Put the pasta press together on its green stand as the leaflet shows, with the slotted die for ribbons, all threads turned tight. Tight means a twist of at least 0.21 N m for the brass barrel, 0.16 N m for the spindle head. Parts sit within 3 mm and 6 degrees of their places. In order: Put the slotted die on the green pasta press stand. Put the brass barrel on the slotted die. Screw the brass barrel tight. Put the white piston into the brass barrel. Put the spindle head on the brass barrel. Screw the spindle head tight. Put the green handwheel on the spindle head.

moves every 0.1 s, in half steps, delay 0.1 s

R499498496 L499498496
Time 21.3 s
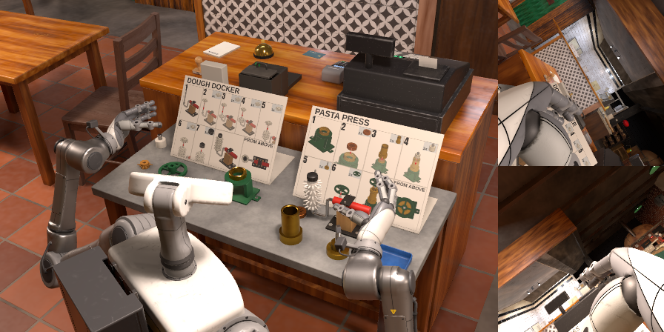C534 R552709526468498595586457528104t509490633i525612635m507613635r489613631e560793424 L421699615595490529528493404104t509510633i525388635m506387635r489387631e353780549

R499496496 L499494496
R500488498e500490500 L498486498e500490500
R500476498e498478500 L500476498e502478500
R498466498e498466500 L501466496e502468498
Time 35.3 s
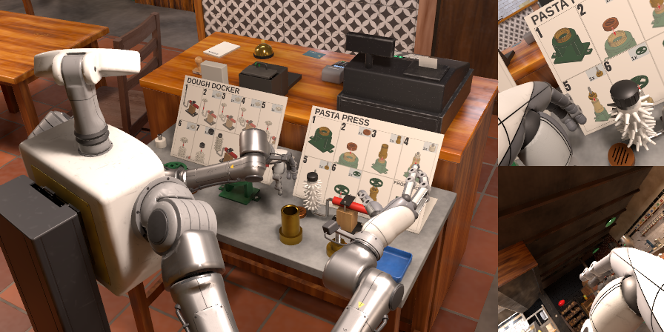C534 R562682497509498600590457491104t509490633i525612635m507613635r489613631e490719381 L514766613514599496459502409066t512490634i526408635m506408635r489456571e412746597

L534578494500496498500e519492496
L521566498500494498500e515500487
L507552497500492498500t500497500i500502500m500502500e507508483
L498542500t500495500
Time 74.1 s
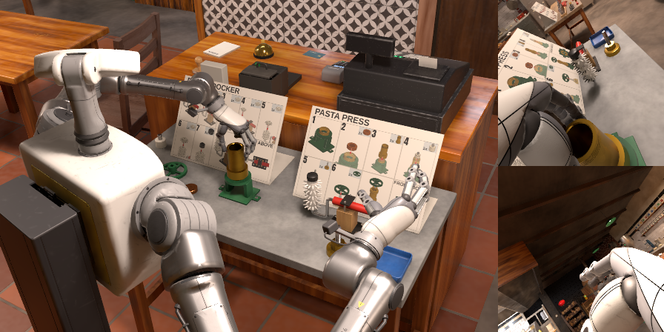C534 R562682497509498600590457491104t509490633i525612635m507613635r489613631e490719381 L474751643497600500403497524063t512488634i525409635m506410636r489456571e366682641

L498500498503400496500
L498498500503392496500
L500498500502388498500
L500498500504386499500m500501500
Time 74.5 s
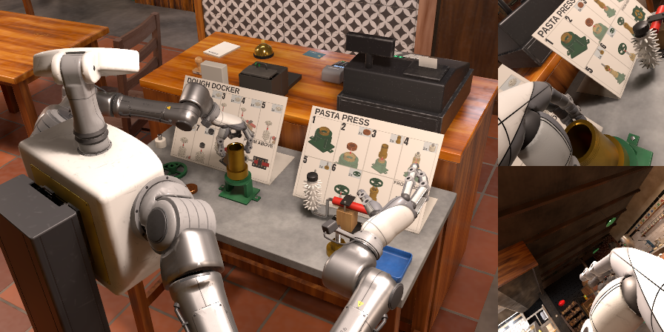C534 R562681497509498600590457491104t509490633i525612635m507613635r489613631e490719381 L474751643499600498411498454062t512488634i525409635m506410636r489457571e363699637

L500498498504386501500t501496500i500504500m500504500
L500498498504388501500t501493500i500507500m500508500e608554478
L498498498504416503500t502490500i500510500m500510500
L498498498504460503500t502489500i500511500
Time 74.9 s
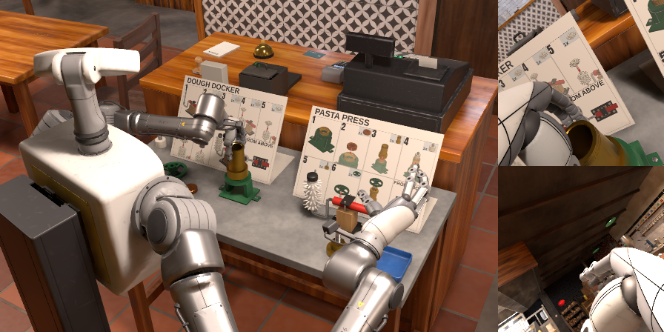C534 R562682497509498600590457491104t509490633i525612635m507613635r489613631e490719381 L474751643501600499473499404055t513485634i525413635m506414636r489457571e379713633

Lt500501500i500505500m500500499
Lt500497499i500501499m500503498
Lt501490498i499504499m500506498r500500497
Lt501483497i499507498m500509498
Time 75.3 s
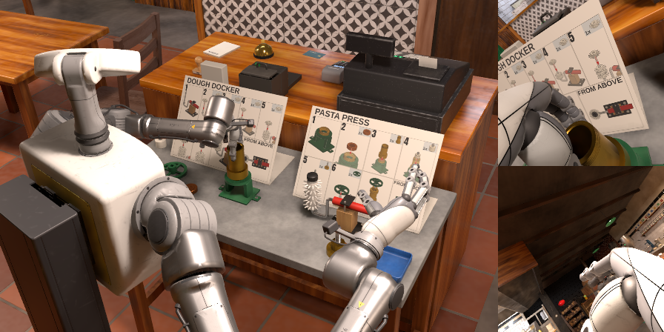C534 R562682497509498600590457491104t509490633i525612635m507613635r489613631e490719381 L474751643500600500490500400049t513483634i526418636m507417635r489457571e385715632

Lt501485498r500500497
L498498500500528500500t502477495i499512498m500512497r500500497
L498498500498572500500t502473494i498513498m500514497r500500497
L496498499498604500500t502471493i498514498m500515496r500500497e406448522
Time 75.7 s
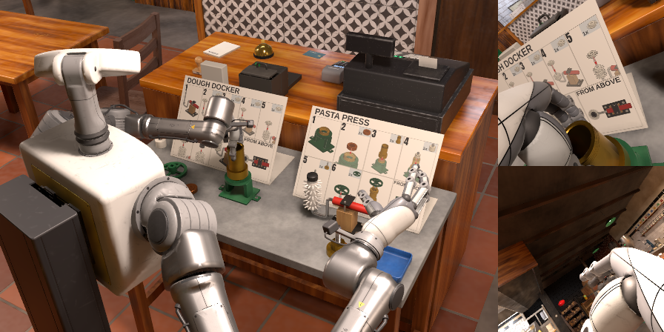C534 R562682497509498600590457491104t509490633i525612635m507613635r489613631e490719381 L474751643500600500483500401047t513481634i526418635m506419635r489457568e383714633

L496498499498612498500t502471493i498514498r500499497
L496498499498614498500t502471493r500499497
L496498499498614498500t502471493r500499497
L496498499498608498500t502471493
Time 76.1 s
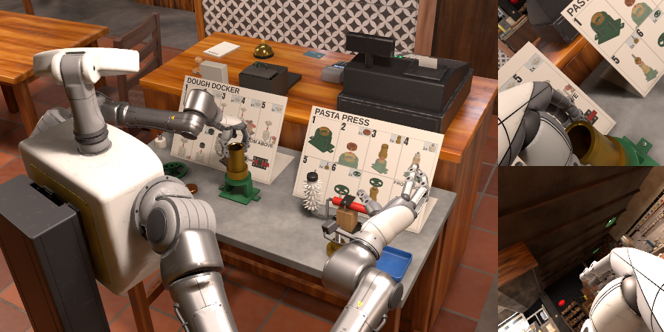C534 R562682497509498600590457491104t509490633i525612635m507613635r489613631e490719381 L474751643499600500418499442046t513481634i526418635m506419635r489456563e365703636

L496500499496600497500t502471493r500499498e500414520
L496500499498596500500t502471493
L496498501498592500500t502471493r500499499
L498498502498594502500t502472493r500499499
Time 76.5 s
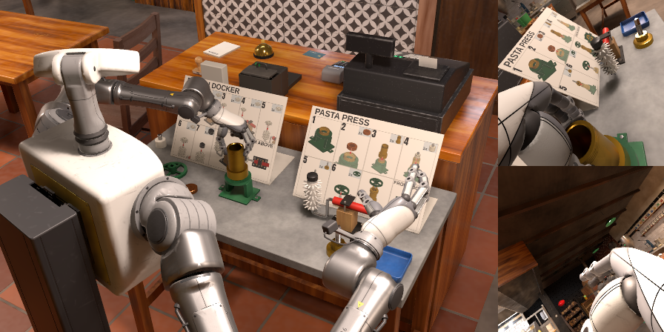C534 R562682497509498600590457491104t509490633i525612635m507613635r489613631e490719381 L474751643499600501401499514046t513480634i526418635m506419635r489455561e364687640

L498498500498600502500t502472493i498515497
L498498500498608502500t502472493
L498498500498612502500t502472493
L498498498500614502500t502472493e623508487
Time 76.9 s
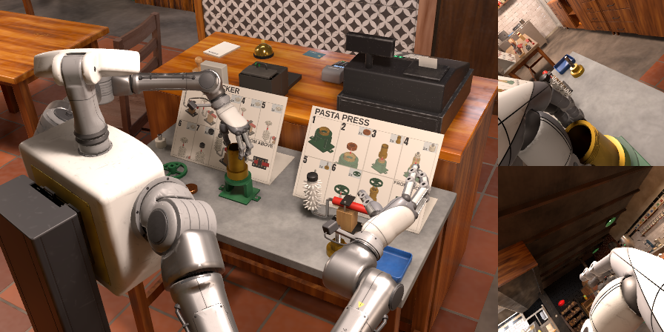C534 R562682497509498600590457491104t509490633i525612635m507613635r489613631e490719381 L474751643500600501435500576046t514480634i526418635m506419635r489454560e378687641

L498498498500616502500t502472493e626488482
L496498497500612502500t501476495i499513498m500513497
L496498497501576504500t500490498i499505499m500505499
L496498497501534504500t500500499i500499500m500499500
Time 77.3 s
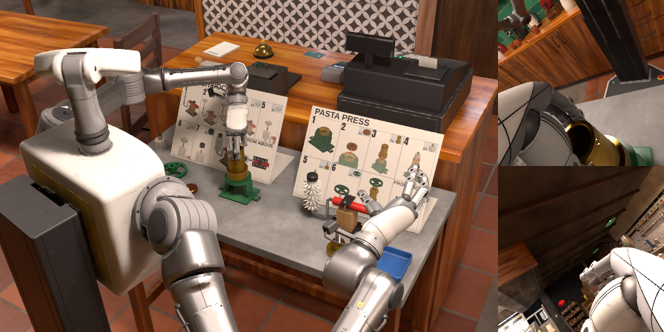C534 R562682497509498600590457491104t509490633i525612635m507613635r489613631e490719381 L474751643502600500512500599046t513480634i526418635m506419635r489454560e401687638

L496498499t500501500
L496498499500498502500i500499500m500499500
L496498499500462500500i500499500m500499500e474494509
L498498500502418500500t500501500i500497500m500498500
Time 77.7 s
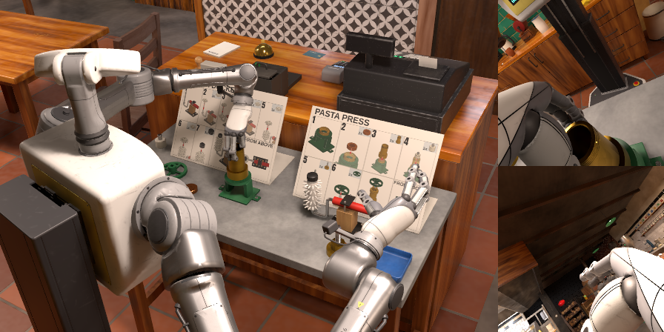C534 R562682497509498600590457491104t509490633i525612635m507613635r489613631e490719381 L474751643500600500526500597050t513483634i526417635m506417635r489454560e405687637

L496498501500394500500t499505500i500494500m500494500r500501502
L494498501498386498500t499507500i500493500m500493500r500501506
L494498501498386498500t499505500i500496500m501495500r500502508e384486512
L494498499500386498500t500502500r500502507
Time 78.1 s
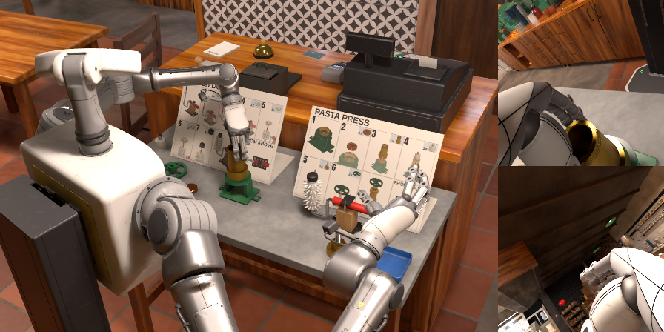C534 R562682497509498600590457491104t509490633i525612635m507613635r489613631e490719381 L475751643499600501459499591059t512487634i526411635m506412635r489455562e387686641

L496498499500394498500r500501505
L496498497501404496500t500499500
L497498495501412496500r500500502e442500495
L499498494499412496500e454556487
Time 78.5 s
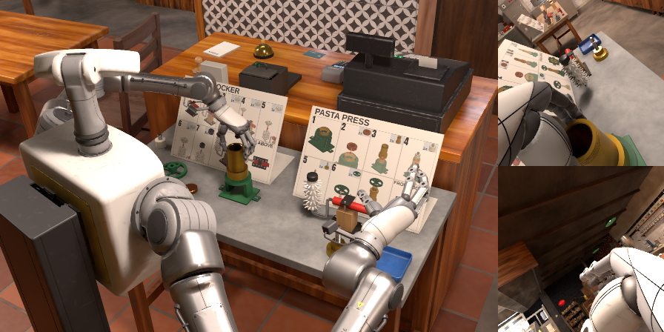C534 R562682497509498600590457491104t509490633i525612635m507613635r489613631e490719381 L474751643497600501407497537063t512489634i526410635m507410635r489456570e369681642

L499500494501410496500e465590481
L498500498503402496500
L498500500503394496500
L500498500502388498500
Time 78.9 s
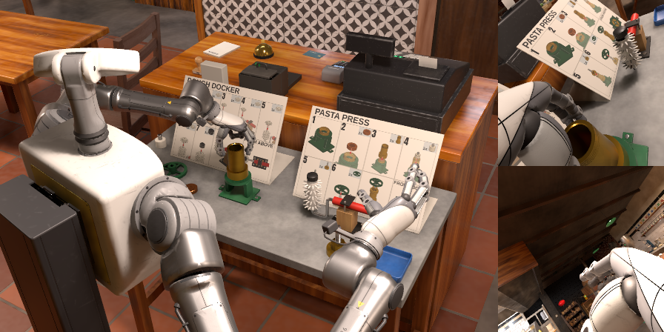C534 R562681497509498600590457491104t509490633i525612635m507613635r489613631e490719381 L474751643498600499404498472063t512489634i526410635m507410635r489456571e362694639

L500498498502386498500i500501500m500501500
L500498498502384500500t501496500i500504500m500504500
L498500498502386502500t501493500i500508500m500508500
L498498498504420503500t502490500i500510500m500510500
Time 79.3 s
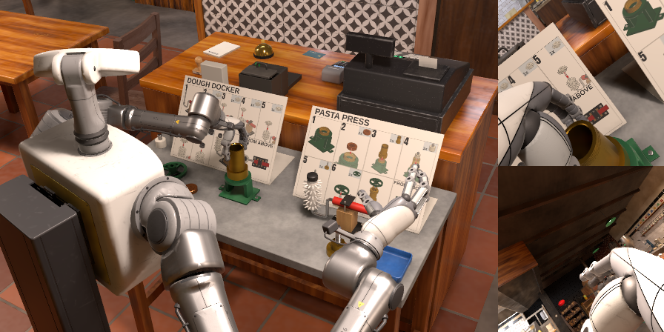C534 R562682497509498600590457491104t509490633i525612635m507613635r489613631e490719381 L474751643501600498456499410061t512488634i526411635m507411635r489456571e374709635

L498498498504464503500t502489500i500511500m500511500e542510492
Lt500496499i499501499m500502499
Lt501485498i499505499m499506498r500500498
Lt502474494i498510498m499511496r500500497
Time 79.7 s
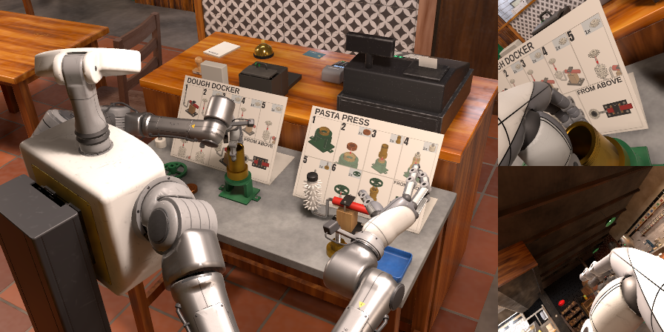C534 R562682497509498600590457491104t509490633i525612635m507613635r489613631e490719381 L475751643501600499491500400048t513482634i526418636m507418636r489456571e384713633

Lt502473494i499513498m499513496r500500497
L496498499500502500500t502471493i498516497m500516495r500500497
L498498502500530500500t502472493r500500497
L498498502500568500500t502472493r500500497
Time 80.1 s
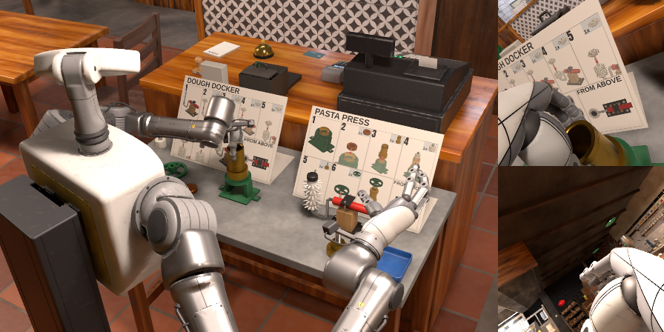C534 R562682497509498600590457491104t509490633i525612635m507613635r489613631e490719381 L474751643500600500490500401046t514480634i526418635m507418635r489456568e385713633

L496498499500592498500t502471493i499515497r500500497
L496498499500602498500t502471493r500499497e413448518
L496498499500602498500t502471493r500499497
L496498499498602498500t502471493
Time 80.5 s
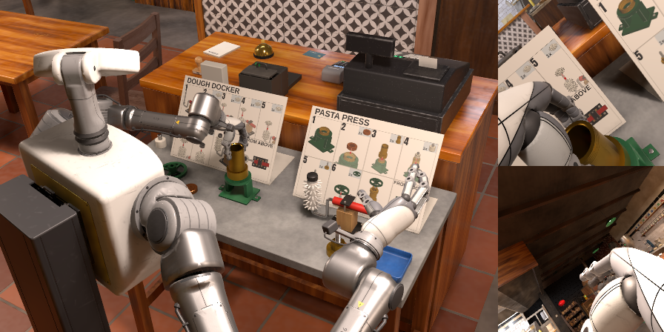C534 R562682497509498600590457491104t509490633i525612635m507613635r489613631e490719381 L474751643499600500436500423046t513481634i526419635m507419635r489456564e370705636

L496498499498602498500t502471493r500499498
L496498499498600498500t502471493m499515496
L496500499498598500500t502471492r500499499e515422517
L496500501498594500500t502471493r499499499
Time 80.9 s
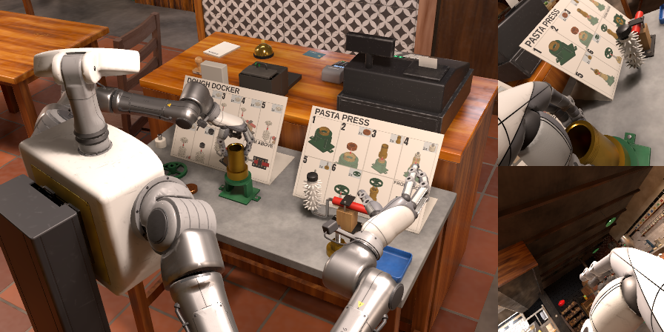C534 R562682497509498600590457491104t509490633i525612635m507613635r489613631e490719381 L474751643499600501401499487046t513481634i526419635m507418635r489455561e362692639

L496500501498594500500t502471493
L498498500498596500500t501471493
L498498500498590500500t501472493
L498498500498578500500t501471493
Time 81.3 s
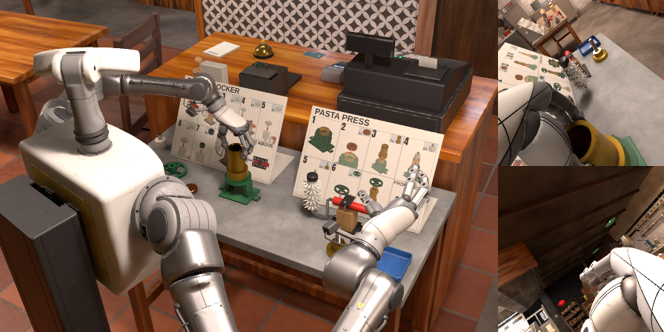C534 R562682497509498600590457491104t509490633i525612635m507613635r489613631e490719381 L474751643500600501415499553046t514480634i526418635m506418635r488454560e371684641

L498498498498566502500t501472493
L498498498500562502500t501472493i499516497
L496498499500484498500t501472493
L496498499t501471493m501514496
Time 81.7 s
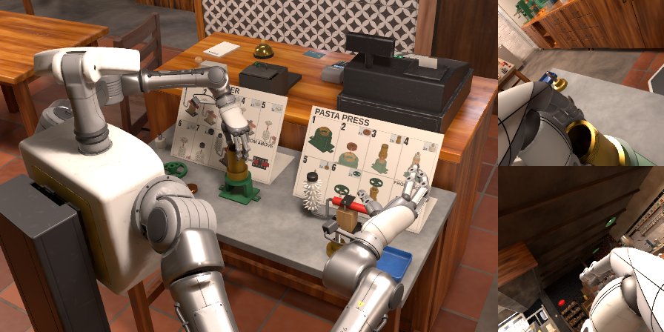C534 R562682497509498600590457491104t509490633i525612635m507613635r489613631e490719381 L474752643500600500451500587046t514480634i525418635m505419635r488454560e383687641

Lt501471493
Lt501471492
L496498497500498502500t501471492
L496498497500506502500t501471492
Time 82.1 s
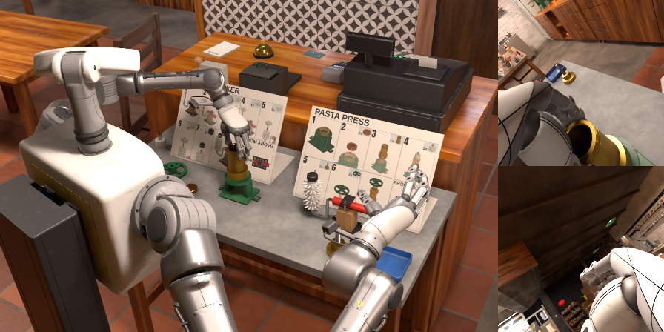C534 R562682497509498600590457491104t509490633i525612635m507613635r489613631e490718380 L475752643501600501437500578046t513480634i527419635m507419636r488454560e378687641

L494498497500526500500t501471492e531500500
L494498497500544500500t501471493
L496498499500552500500t501471493
L496498499500554500500t500471493
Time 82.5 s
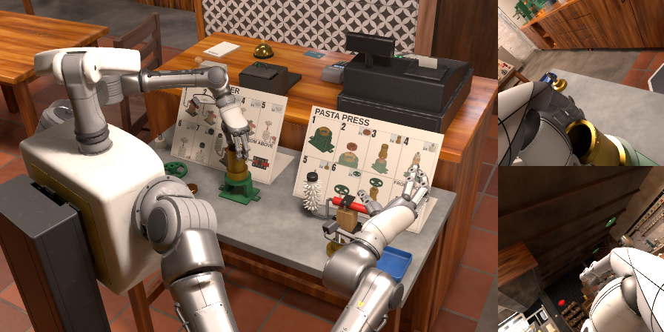C534 R562682497509498600590457491104t509490633i525612635m507613635r489613631e490719381 L475752643501600501451500587045t514480634i526418635m506419635r488454560e383687641

L496498497500556502500t500472493
L494498497500556502500t500472493
L490498498500556502500t500472493m502511496e563496488
L488498498500558502500t500472493i499517497e562494486
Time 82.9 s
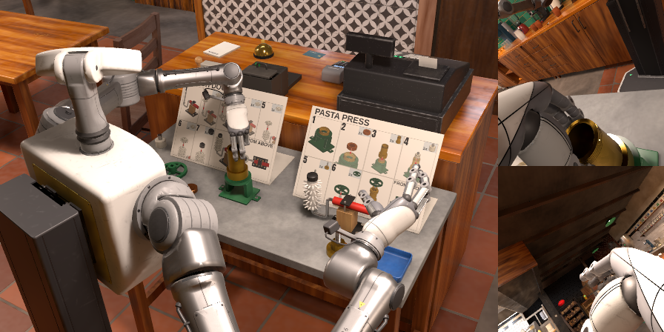C534 R562682497509498600590457491104t509490633i525612635m507613635r489613631e490719381 L476752643502600500483500598044t514480634i525418635m505422635r488454560e394689639

L484498499502558502500t499472493m502508497e560492487
L484498501502550502500t499472493e549498487
L487498502502530502500t499472493
Lt499471493
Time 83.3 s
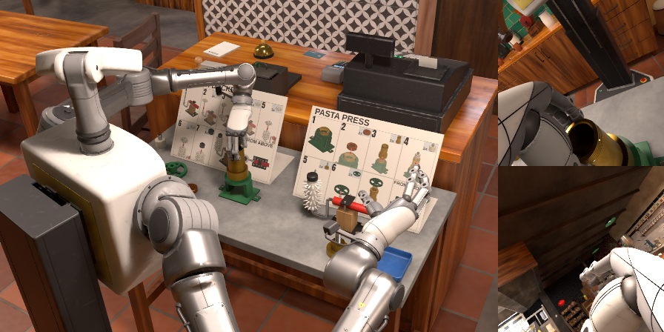C534 R562682497509498600590457491104t509490633i525612635m507613635r489613631e489719380 L476751643502600499524501597044t514480634i525418635m505421635r488454560e404687637

Lt499472493m502512497
Lt499471493
L496498499500500500500t499471493
Lt498471493
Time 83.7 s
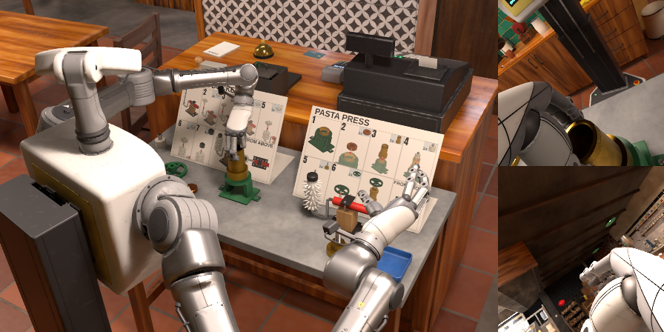C534 R562682497509498600590457491104t509490633i525612635m507613635r489613631e490718381 L475751643502600499528501596045t513480634i525418636m506420635r488454560e405687637

Lt498471493
Lt498471492
L498498500500500500500t498471492
Lt498471493i499516497
